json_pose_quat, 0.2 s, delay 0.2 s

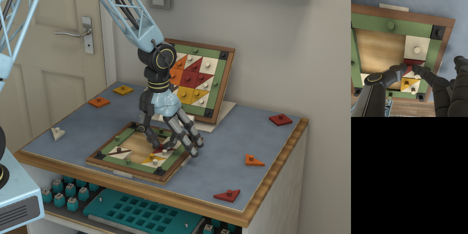R 606 67 53, 1 0 -100, 55 -84 1, 10, tips 0 -17 176, 30 108 169, 0 16 178, -30 114 166. Base. Camera -130 -1101 864, 49 73 -47, 82 -57 -2
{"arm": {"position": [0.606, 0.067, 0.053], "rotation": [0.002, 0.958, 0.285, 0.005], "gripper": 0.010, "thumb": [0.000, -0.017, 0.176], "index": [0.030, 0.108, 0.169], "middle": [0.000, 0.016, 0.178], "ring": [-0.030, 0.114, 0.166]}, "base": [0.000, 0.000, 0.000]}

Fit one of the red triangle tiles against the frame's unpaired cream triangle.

{"arm": {"position": [0.606, 0.067, 0.052], "gripper": 0.007, "thumb": [0.000, -0.018, 0.176], "index": [0.030, 0.109, 0.169], "middle": [0.000, 0.015, 0.178], "ring": [-0.030, 0.115, 0.165]}}
